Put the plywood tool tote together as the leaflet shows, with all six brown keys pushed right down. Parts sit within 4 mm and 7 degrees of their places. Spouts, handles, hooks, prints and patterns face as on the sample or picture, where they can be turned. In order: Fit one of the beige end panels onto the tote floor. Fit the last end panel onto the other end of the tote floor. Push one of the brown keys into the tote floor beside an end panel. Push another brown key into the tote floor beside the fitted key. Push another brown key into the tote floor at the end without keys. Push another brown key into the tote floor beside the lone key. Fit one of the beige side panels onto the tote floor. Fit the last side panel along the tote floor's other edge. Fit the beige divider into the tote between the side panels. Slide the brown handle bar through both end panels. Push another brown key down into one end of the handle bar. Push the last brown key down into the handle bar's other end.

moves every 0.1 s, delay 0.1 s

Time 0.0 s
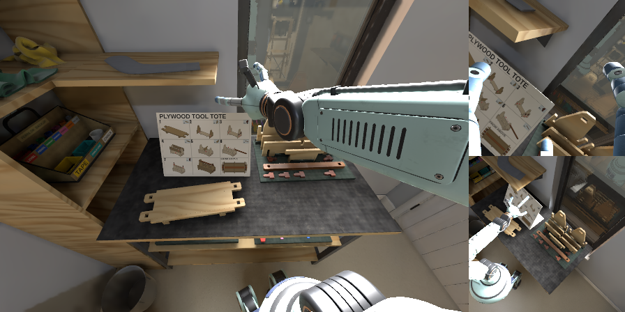C546 R508553366469529591595499533142t500418647i571541647m429541647e554508231

hold
R500496500
R500488500e500491499
R500479500e500481500
R499476502501500500500e500476500
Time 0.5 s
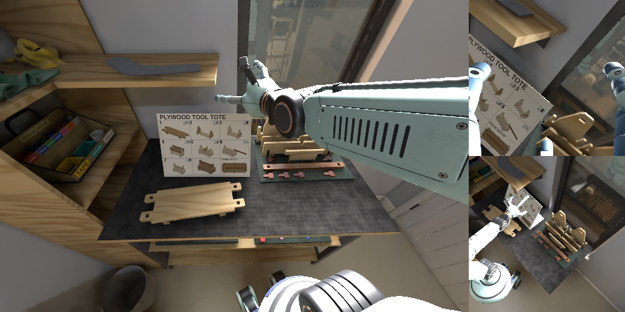C546 R508552366469528591595499533142t500418647i571541647m429541647e554508231

R499479502e500477501
R500485500e499478502
R501495499499500500500e499487502
R500502500
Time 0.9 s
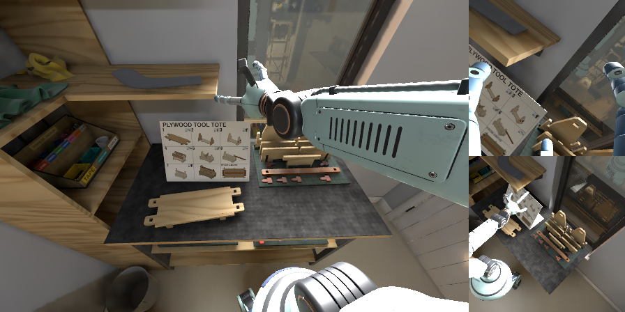C546 R508554367469528591595499533142t500418647i571541647m429541647e554509232

hold
R501497497
hold
R500500502t500503500i497498500m503498500
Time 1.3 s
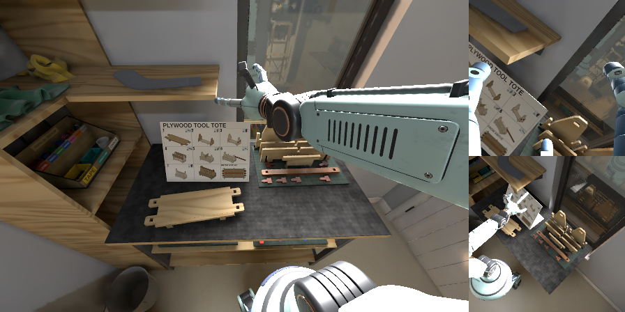C546 R508554367469528591595499533142t500418647i571541647m429541647e553509232

R503504503498500497500t500512500i490494500m510494500
R508508504497501493500i490494500m510494500
R515513507495501490500t500510499i491495499m509495499
R520518510494501486500t500506500i491495500m509495500
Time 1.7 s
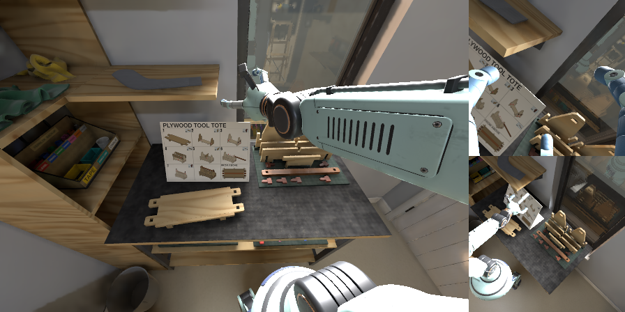C546 R511558369473535589594492532121t500431647i559534647m441534647e552508234

R523519511493501484500t500505500i490495500m510495500
R526520512492501484500t500505500i490494500m510494500
R528520512491500484500t500507500i490494500m510494500
R529521512491499484500t500508500i490494500m510494500
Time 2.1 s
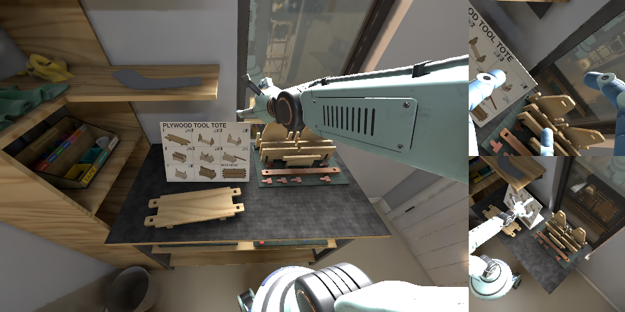C546 R522567373484551585591473533098t500438647i547527647m453527647e548507240

R529520511491499484500t500508500i490494500m510494500
R530521511491499484500t500508500i490494500m510494500
R530521511490497485500t500509500i490494500m510494500
R530522511489496486500t500509500i489494500m511494500
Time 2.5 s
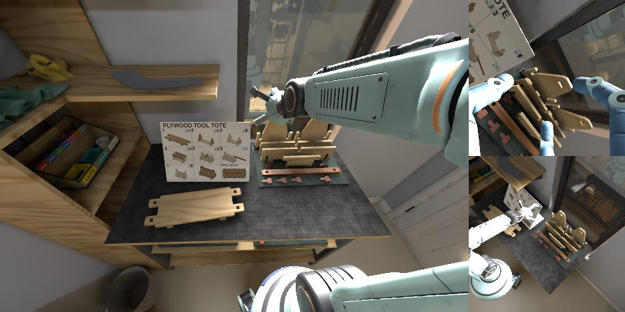C546 R535577378495564576581459541072t500449647i535520647m465520647e545506249

R527522511489494487500t500511500i489494500m511494500
R524522511488492489500t500512500i490494500m510494500
R522522511488490491500t500512500i495497500m505497500
R521523512488489492500t500513500i497498500m503498500
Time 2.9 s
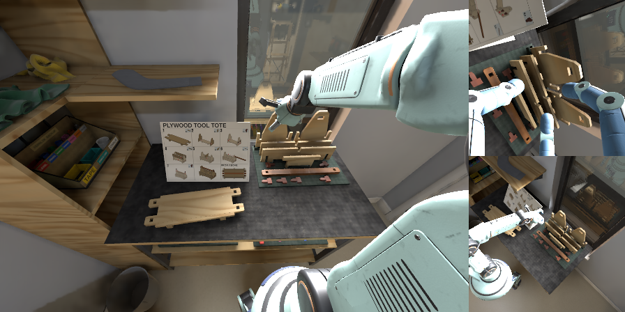C546 R546588383498579562566455560044t500465647i524514647m476514647e544507262

R522523512489488493500t500502500i496498499m504498499
R524524513488488493500t500509497i485492494m515492494
R526524513488488493500t500503499i497499499m503499499
R529525512488488493500t500511497i491495496m509495496
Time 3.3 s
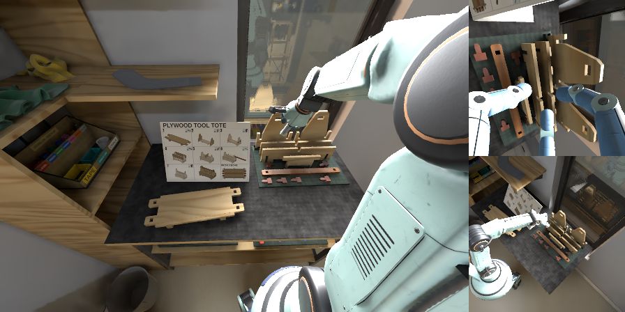C546 R556598387496588548551461576025t500473645i515509644m485509644e546510278

R529524511489488493500t500501502i508504503m492504503
R530525511489488494500t500499502
R530526511488487495500
R529526511488487495500t500499500i503502501m497502501
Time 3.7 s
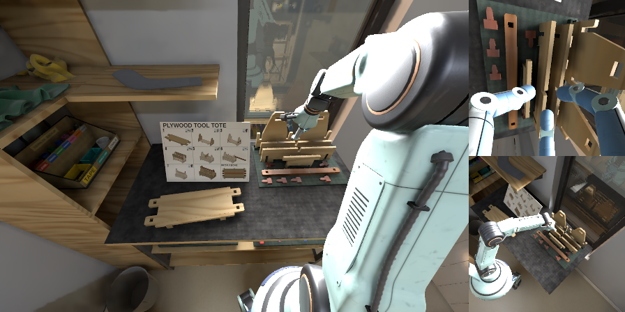C546 R569609391497595531532472590034t500474647i522512647m478512647e551516294

R529526511488487495500
R528526511489487496500
R526528510489487496500
R523530509489486496500
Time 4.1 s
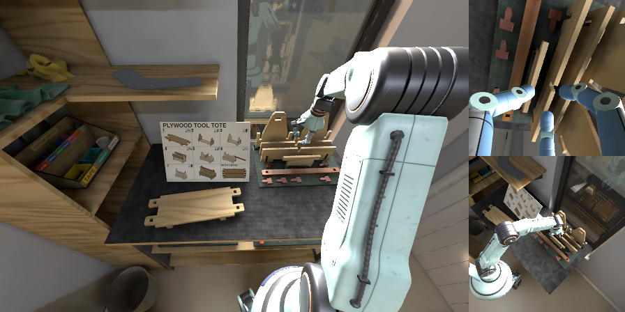C546 R581620395498599514512487598035t500474647i522513647m478513647e558527310

R519530507489487497500
R513529505491490498500
R507525503495494499500
R502520500
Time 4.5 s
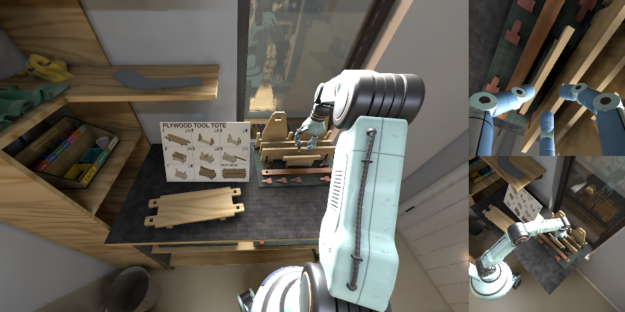C546 R587633397500600500496500600035t500474646i522513647m478513647e563538320

R500512499
R499504500500500499500
hold
R500500500500500500500
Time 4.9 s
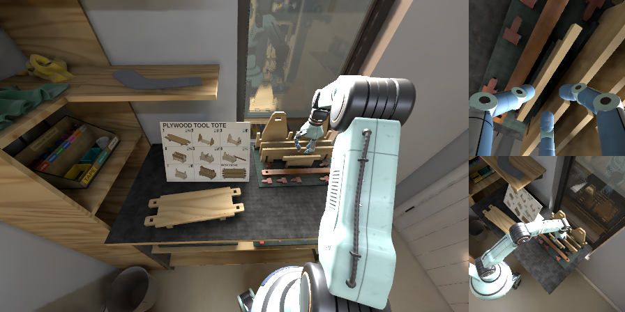C546 R587636397501600500496500600035t500474646i522513647m478513647e563539322

hold
hold
R500509500
R500520499
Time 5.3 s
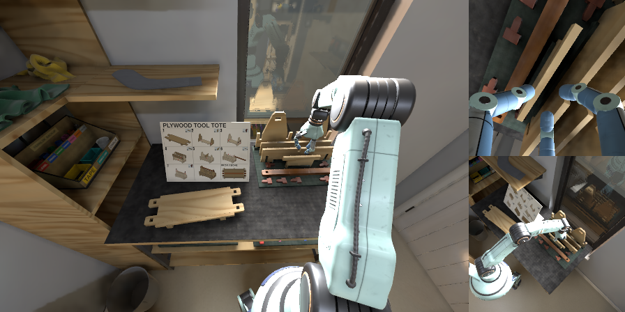C546 R587637397500600500496500600035t500474646i522513647m478513647e563539322

R499526498
R499526498
R500522498
R500517499
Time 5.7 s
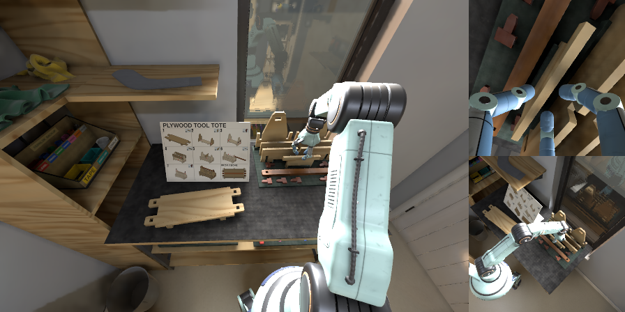C546 R587648396500600500496500600035t500474646i522513647m478513647e564543325

R500509500
R500504500
hold
hold
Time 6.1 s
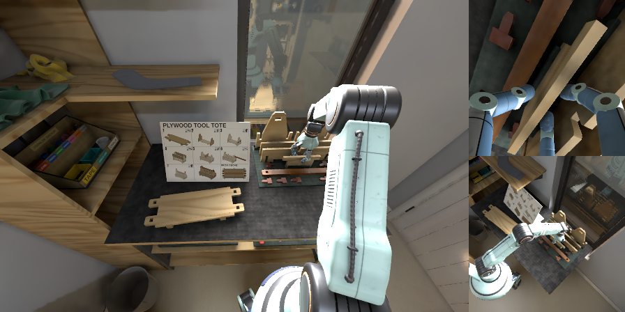C546 R587651397500600500496500600035t500474646i522513647m478513647e564544325

Rt500503500i497498500m503498500
Rt500510500i492495500m508495500
Rt500506498i491495497m509495497
Rt500502500i498499500m502499500
Rt500504500i496498500m504498500
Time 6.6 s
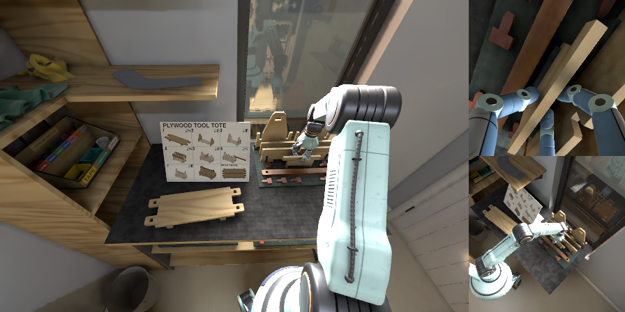C546 R587651397500600500496500600019t500481646i515509646m485509646e564544325

Rt500503501i498499501m502499501
Rt500504500i497498500m503498500
Rt500508496i490493494m510493494
Rt500518489i478486484m522486484
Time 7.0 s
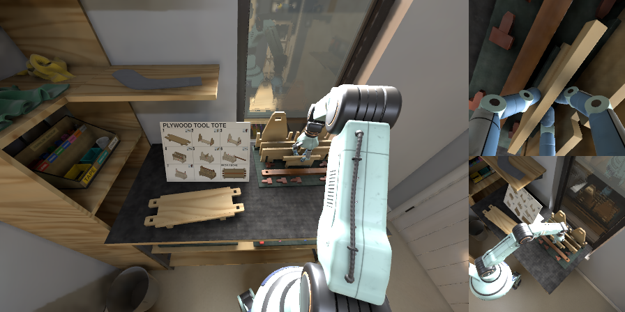C546 R587651397500600500496500600016t500483647i513508647m487508647e564544325

Rt500523486i474484480m526484480
Ri483486486m517486486
R500499495t500525485i483485486m517485486
R500499489t500523486i480485483m520485483
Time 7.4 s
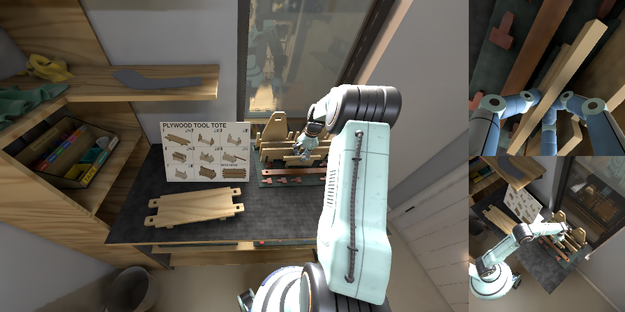C546 R587651396500600500496500600006t500484646i506507642m495507642e564543325

R500499485
R501500482t500521487i481484483m519484483
R501500481t500520488i482484484m519484484
R500500482i482484485m518484485
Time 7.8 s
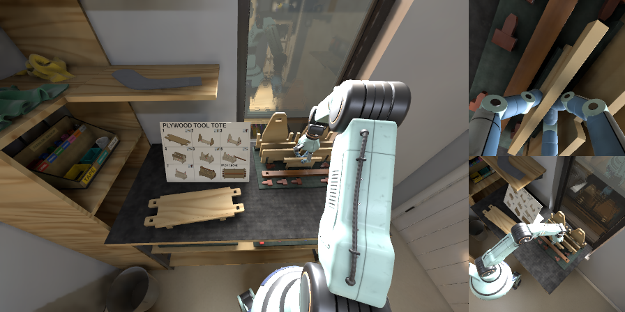C546 R587651391500600501496499600006t500486645i505508643m495508643e564539321

R500500485t500519489
R500500489i483485486m517485486
R500500495
R500500500
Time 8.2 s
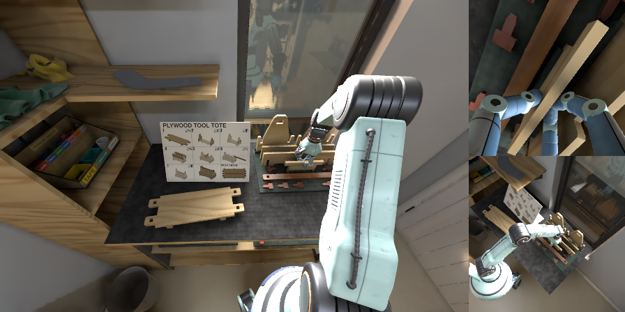C546 R587651387500600501496499600006t500486645i505508643m495508643e563537320

hold
Rt500519489
Ri484486487m516486487
hold
R500499500t500516491i486488489m514488489
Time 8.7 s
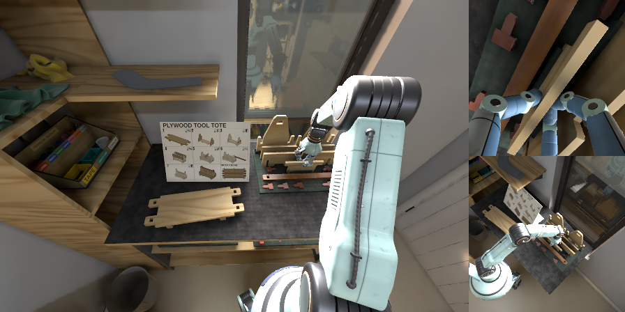C546 R587651387500600500496500600006t500485645i505508643m495508643e563538320

Rt500507497i494495496m506495496
Rt500499500i501500500m499500500
Rt500498500i502502500m498502500
Rt500496499i504502500m496502500
Rt500486500i515507502m485507502
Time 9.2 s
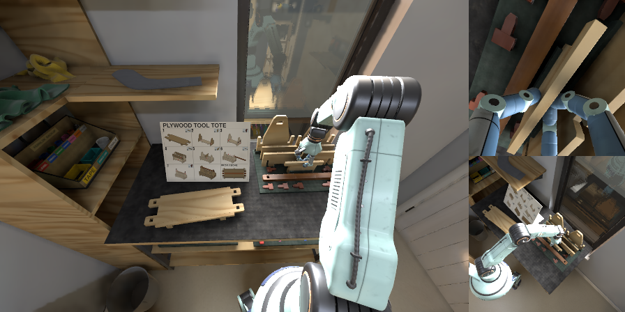C546 R587651387500600500496500600011t500482646i507509643m493509643e563538320

Rt500479500i522509503m478509503
Rt500485501i519508503m481508503
Ri512505501m488505501
Ri506502500m494502500
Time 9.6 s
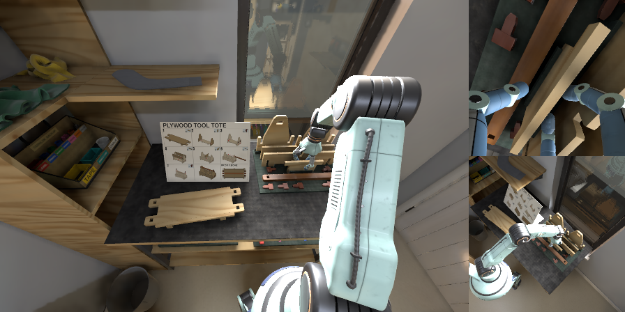C546 R587650387500600500496500600052t500463646i528517646m472517646e563538320

hold
Ri502500500m498500500
hold
R500491500
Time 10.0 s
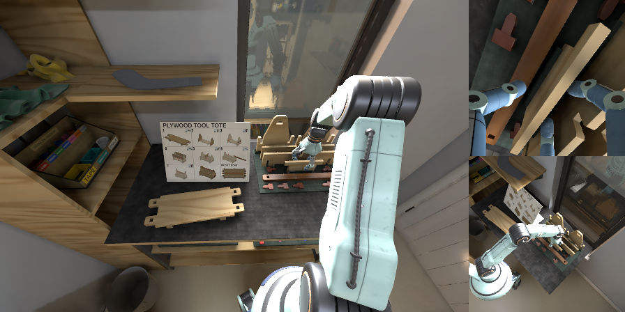C546 R587650387500600500496500600058t500462647i532519646m468518646e563538320

R500480500
R500471501
R499468501
R496465505
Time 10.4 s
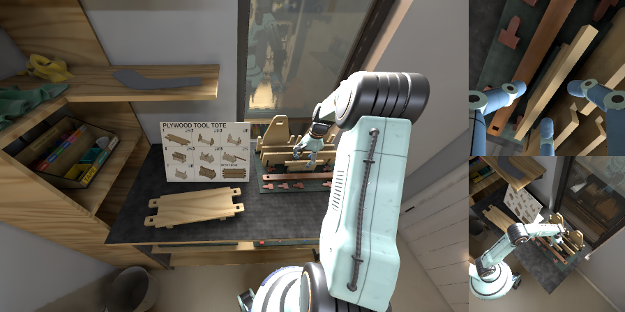C546 R587641387500600500496500600058t500462647i532518646m468518646e562533316

R491464509
R485461516
R479458522
R476459525500500501500
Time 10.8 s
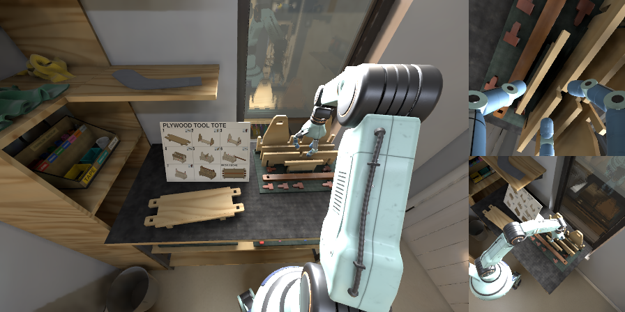C546 R582625392501600500496500600058t500462647i532518646m468518646e559531315

R473461528
R471463530501500500500
R471466530503500500500
R471469533504500500500
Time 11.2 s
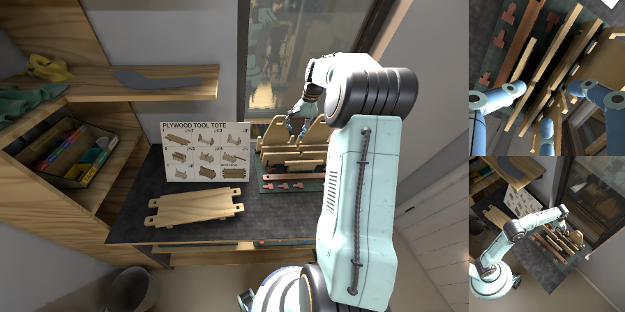C546 R570608405500600501496499600058t500462647i532518646m468518646e554535320

R472473536504500500500
R476483538504500500500
R482494538504500500500
R490503528503500501500
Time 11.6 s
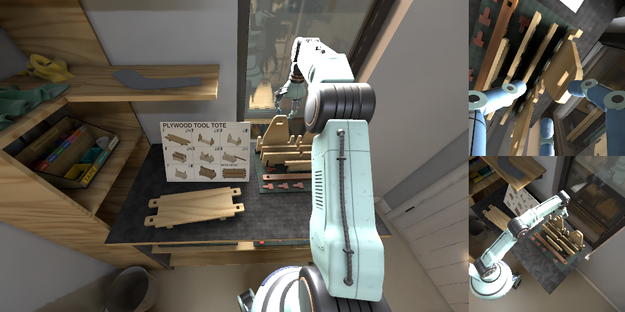C546 R559598420500600507496493600058t500462647i532518646m468518646e552551332

R497507517
R500505507501500500500
hold
hold
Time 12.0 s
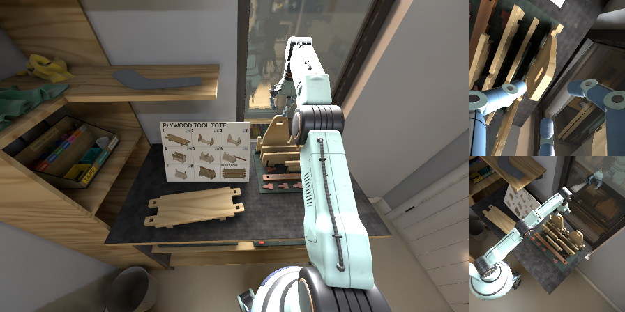C546 R557599426500600509496491600058t500462647i532518646m468518646e552560337

hold
R501501501
hold
R500502500
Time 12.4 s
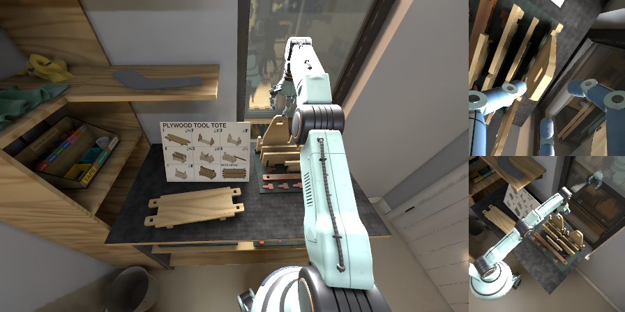C546 R557599426500600509496491600058t500462647i532518646m468518646e552561337

R501506499
R501513498
R501523498
R500530499
